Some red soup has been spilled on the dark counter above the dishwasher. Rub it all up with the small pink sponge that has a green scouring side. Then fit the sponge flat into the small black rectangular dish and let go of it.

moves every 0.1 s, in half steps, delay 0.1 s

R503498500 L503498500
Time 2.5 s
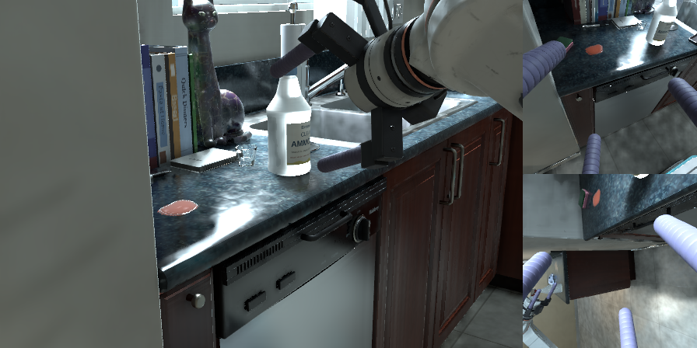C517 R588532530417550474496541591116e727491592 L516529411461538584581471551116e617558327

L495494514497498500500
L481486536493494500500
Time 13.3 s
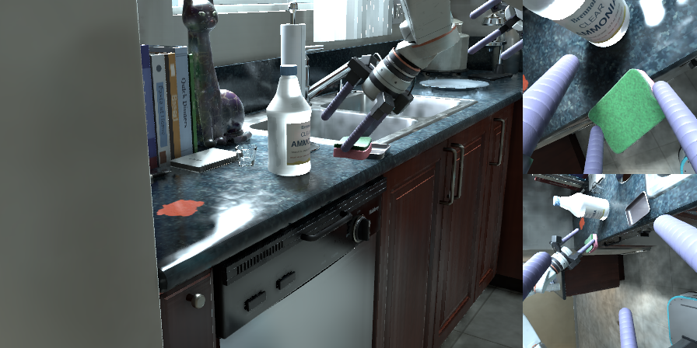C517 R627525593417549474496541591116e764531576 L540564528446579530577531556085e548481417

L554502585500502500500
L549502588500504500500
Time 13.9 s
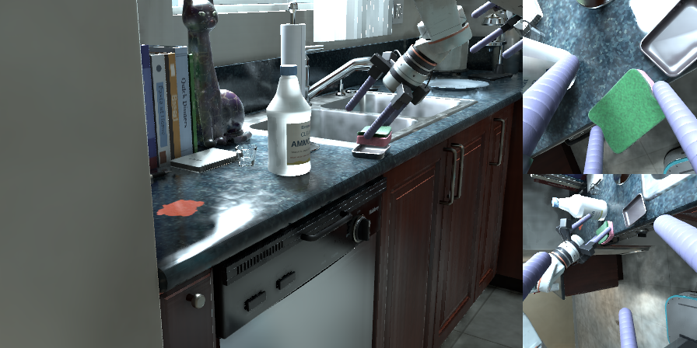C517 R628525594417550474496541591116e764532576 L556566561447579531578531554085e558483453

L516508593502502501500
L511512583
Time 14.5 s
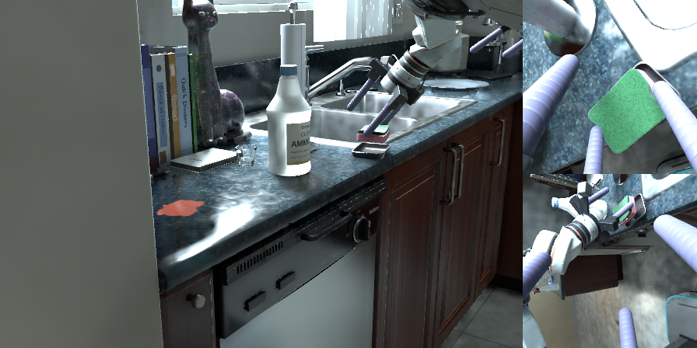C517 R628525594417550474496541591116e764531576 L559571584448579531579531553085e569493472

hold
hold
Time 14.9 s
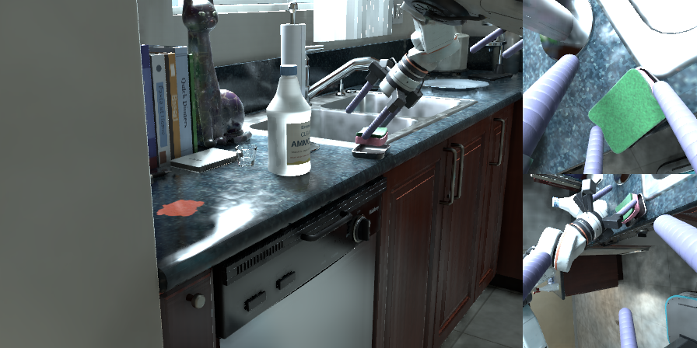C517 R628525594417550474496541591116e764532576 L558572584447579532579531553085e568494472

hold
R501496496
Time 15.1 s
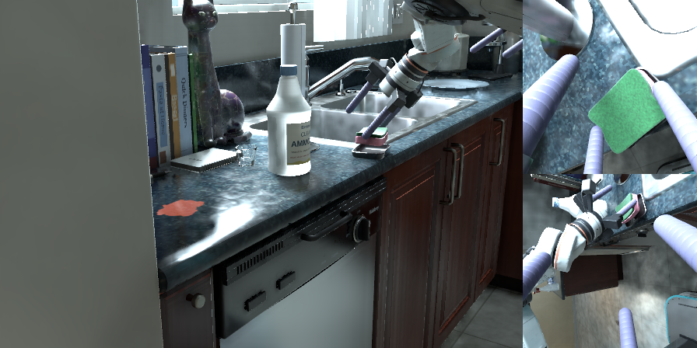C517 R628525594417550474496541591116e764532576 L558572584447579532579531553085e568494472

L498496496
hold
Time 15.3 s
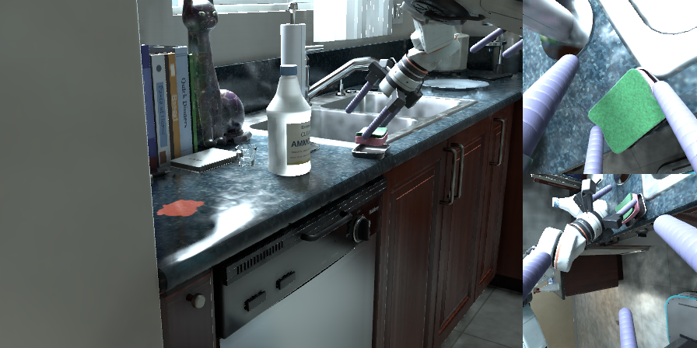C517 R628524594417550474496541591116e764532576 L558572584447579532579531553085e568494472

hold
hold
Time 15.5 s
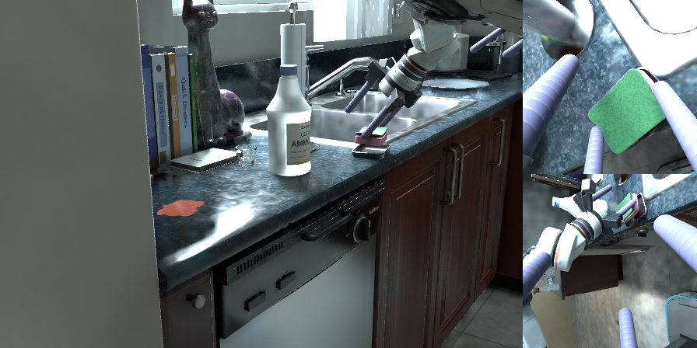C517 R628524594417550474496541591116e764532576 L558572584447579532579531553085e568493472

L501514496500502500500
L502528494
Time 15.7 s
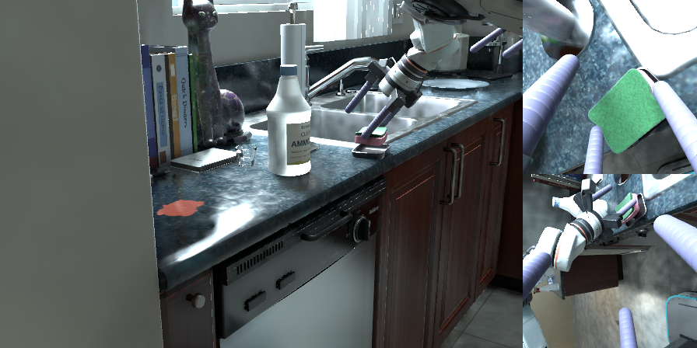C517 R628524594417550474496541591116e764532576 L558573584448579532579531553085e568494472

L501532496
L502524497
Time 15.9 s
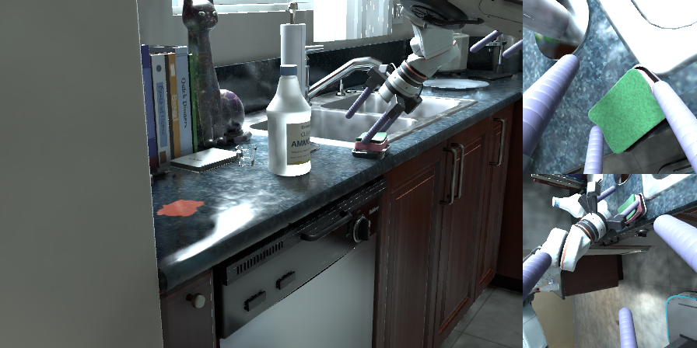C517 R628524594417550474496541591116e764532576 L558577584448579532579531553085e568496472

L502512497
hold
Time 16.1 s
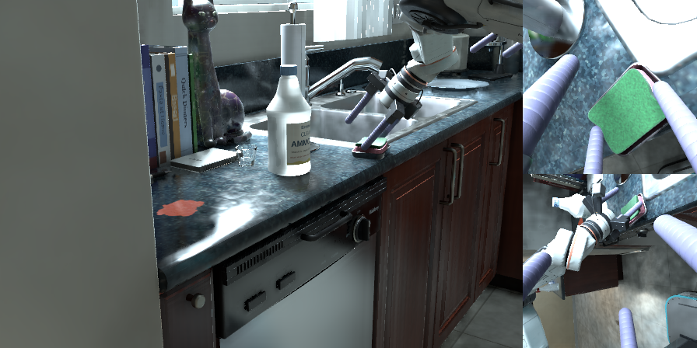C517 R628524594417550474496541591116e764532576 L558578584448579532579531552085e568497472

hold
hold
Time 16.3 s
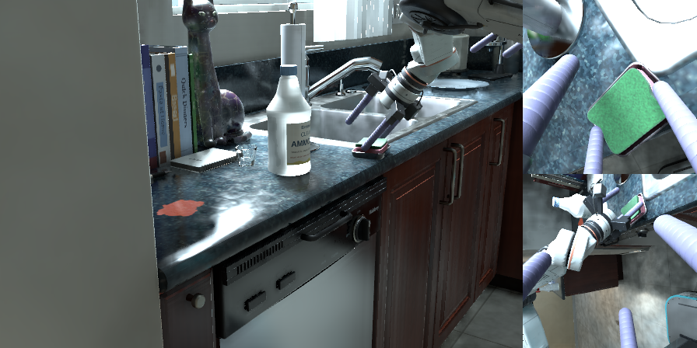C517 R628524594417550474496541591116e764532576 L558579584448579532579531552085e568497472

L498494499500500500511
L497490500500500500523
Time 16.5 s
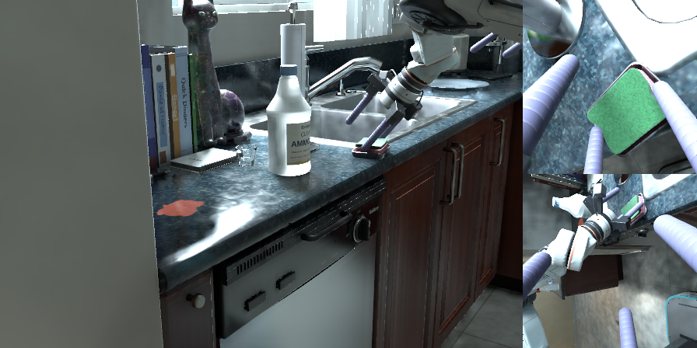C517 R628524594417550474496541591116e764532576 L558579584448579532579531552085e568497472

L496490499
L496492499500500500519
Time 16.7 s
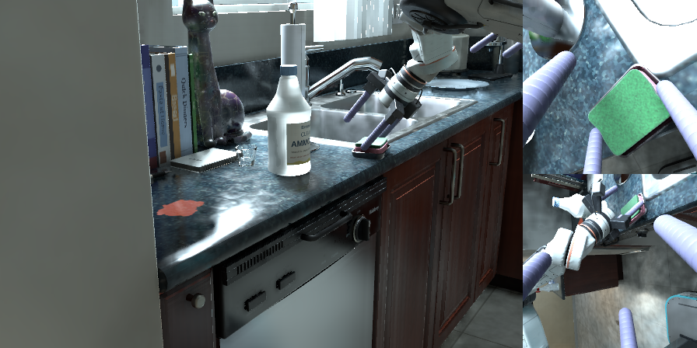C517 R628524594417550474496541591116e764532576 L557578584448579532579531552108e568497472

hold
L501494498
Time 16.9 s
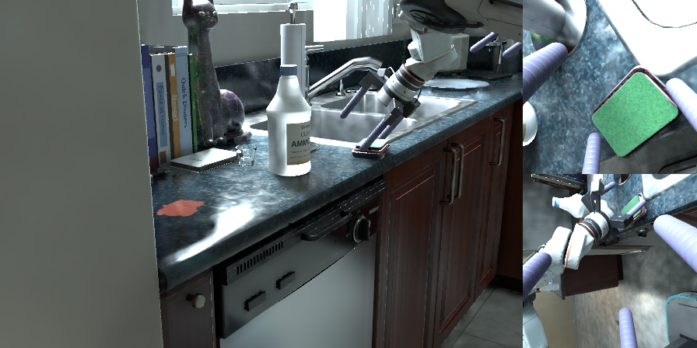C517 R628524594417550474496541591116e764532576 L557577584448579532579531552112e568497472

L504478495
L509456492
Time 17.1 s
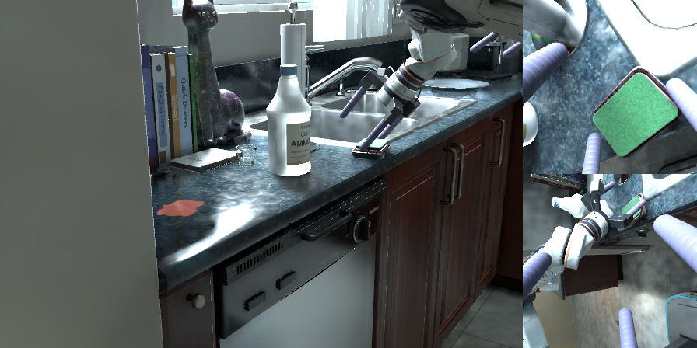C517 R628524594417550474496541591116e764532576 L557577585448579532579531552112e568497472

L518440486
L527434480
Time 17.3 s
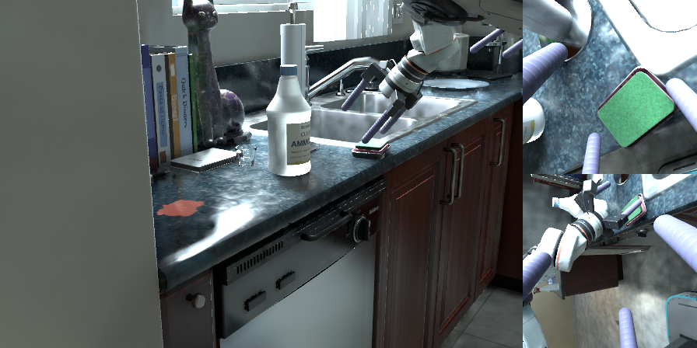C517 R628524594417550474496541591116e764532576 L559569583448579532579531552112e568492471

L533436475
L537444473
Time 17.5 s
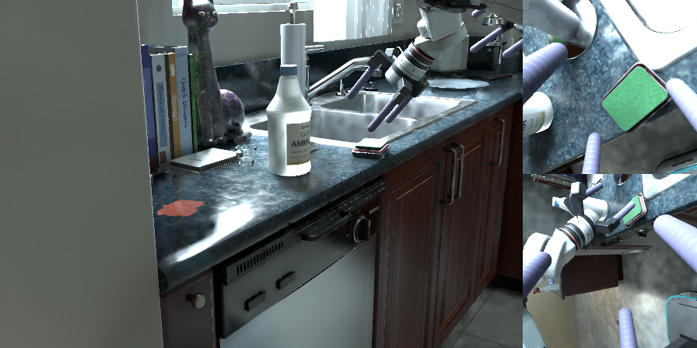C517 R628524594417550474496541591116e764532576 L563562581448579533579531552112e568487469

L536456474
L530466480
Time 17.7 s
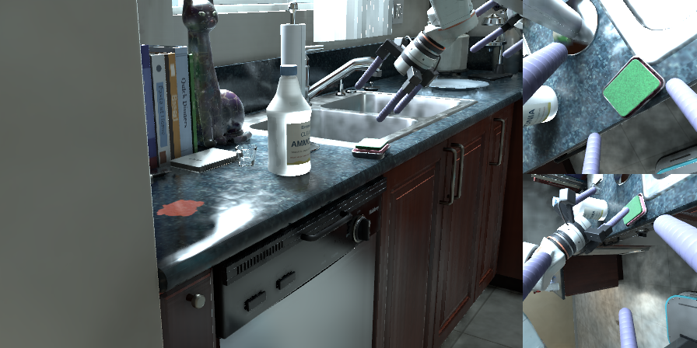C517 R628524594417550474496541591116e764532576 L566558579448579533579531552112e569484468

L514482488
hold
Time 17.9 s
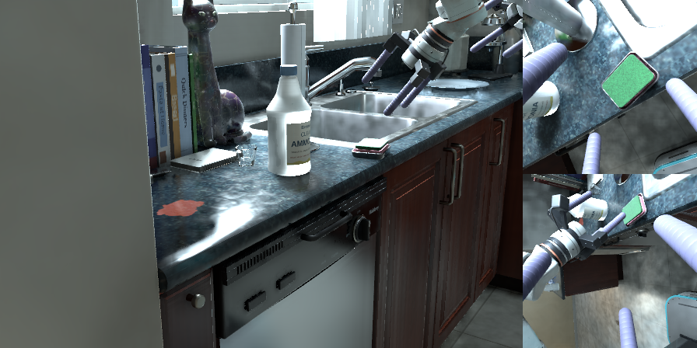C517 R628524594417550474496541591116e764531576 L569555577448579533579531552112e569481466

L500498497
hold
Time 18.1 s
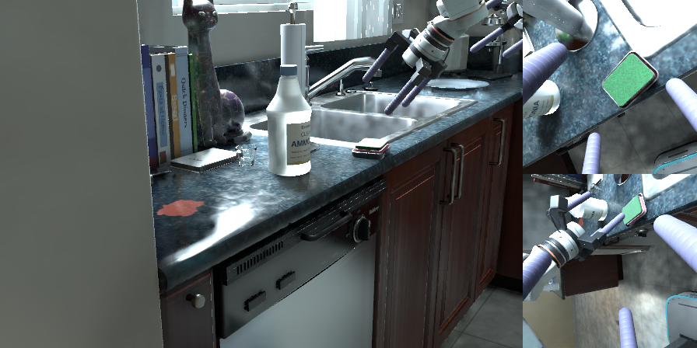C517 R628524594417550474496541591116e764531576 L569555577448579532579531552112e570481466

L502498497
hold
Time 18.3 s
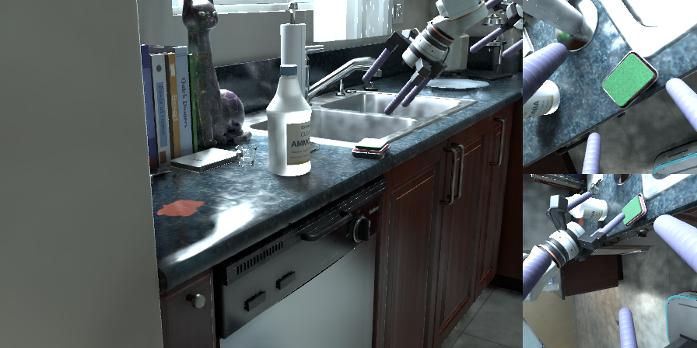C517 R628524594417550474496541591116e764531576 L569555577448579532579531552112e570481466

hold
L502498497
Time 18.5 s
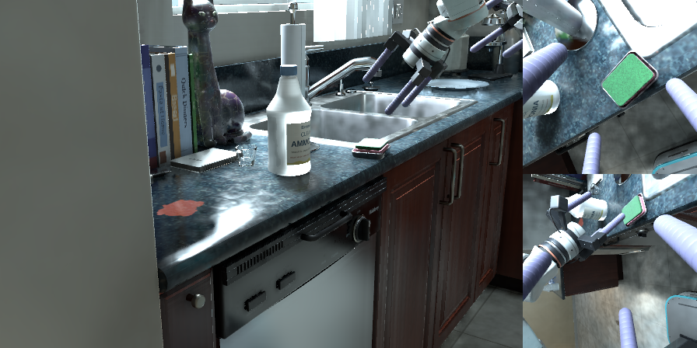C517 R628524594417550474496541591116e764532576 L569555577448579532579531552112e570481466

hold
hold
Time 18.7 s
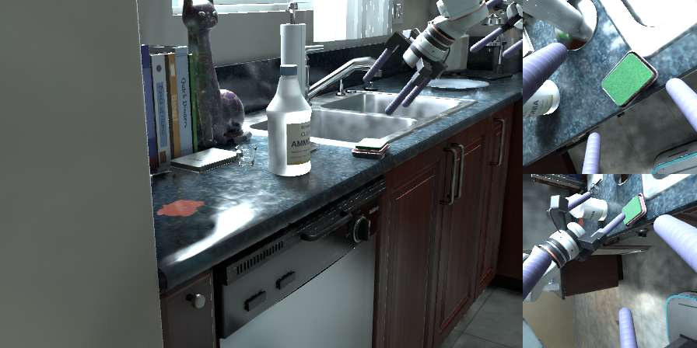C517 R628524594417550474496541591116e764532576 L569555577448579532579531552112e570481466

L501498496
hold
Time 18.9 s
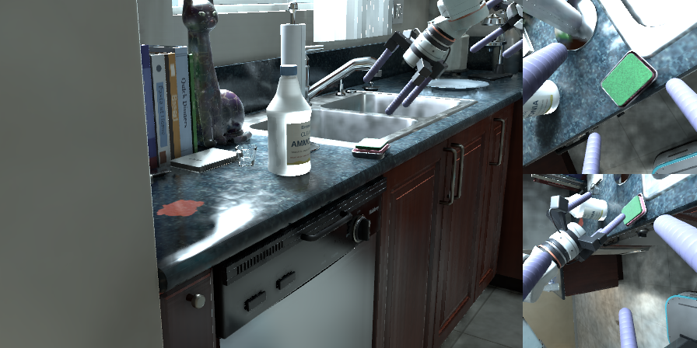C517 R628524594417550474496541591116e764532576 L569555577448579532579531552112e570481467

hold
hold
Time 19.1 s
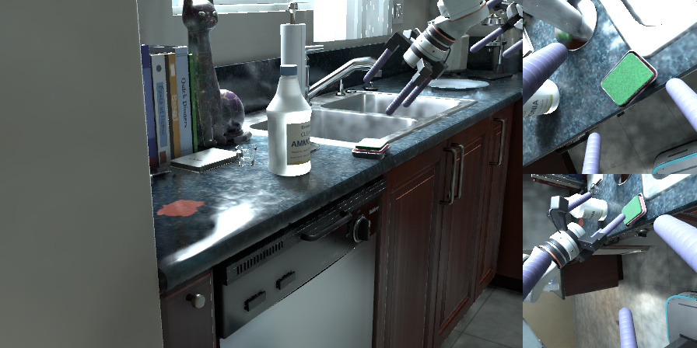C517 R628524594417550474496541591116e764532576 L569555577448579532579531552112e570481466

hold
hold
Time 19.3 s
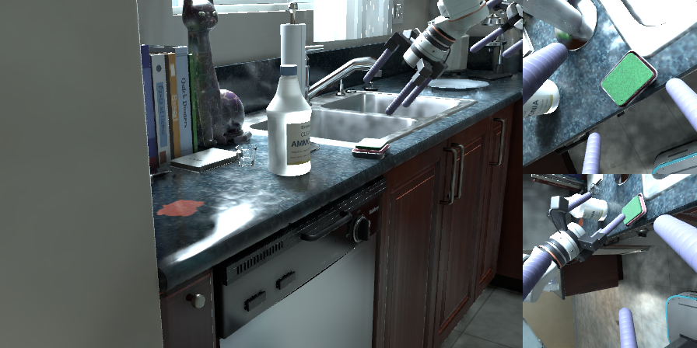C517 R628524594417550474496541591116e764532576 L569555577448579532579531552112e570481466

hold
hold
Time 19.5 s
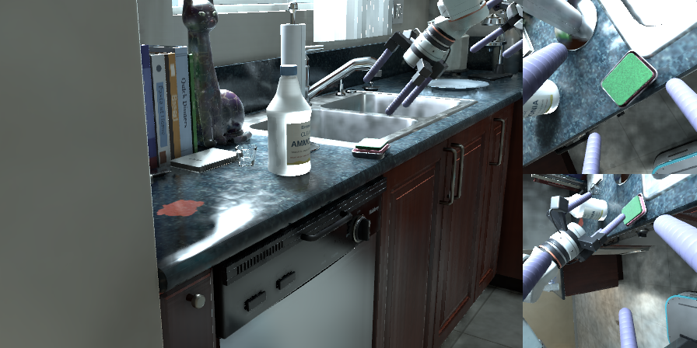C517 R628524594417550474496541591116e764532576 L569555577448579532579531552112e570481466

hold
hold
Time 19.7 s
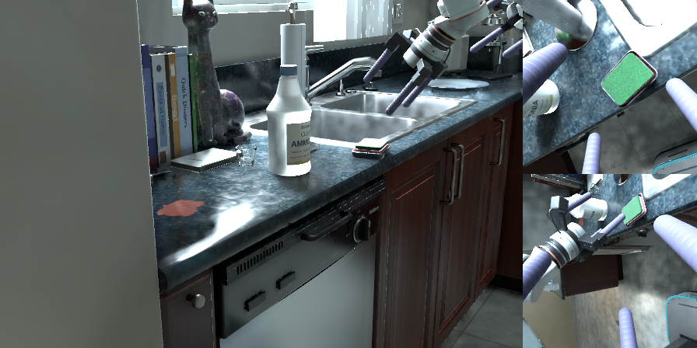C517 R628524594417550474496541591116e764532576 L569555577448579532579531552112e570481466

hold
hold
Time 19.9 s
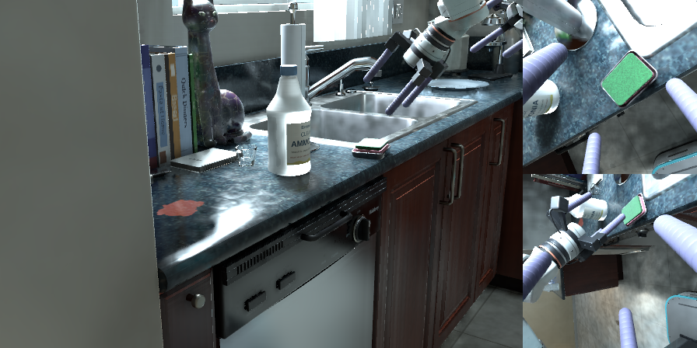C517 R628524594417550474496541591116e764532576 L569555577448579532579531552112e570481466

hold
hold
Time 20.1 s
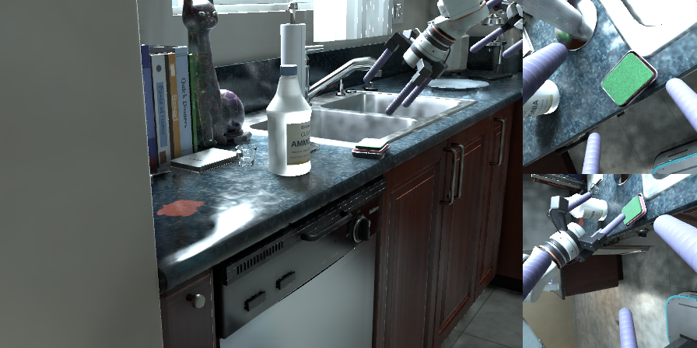C517 R628524594417550474496541591116e764532576 L569555577448579532579531552112e570481466

done
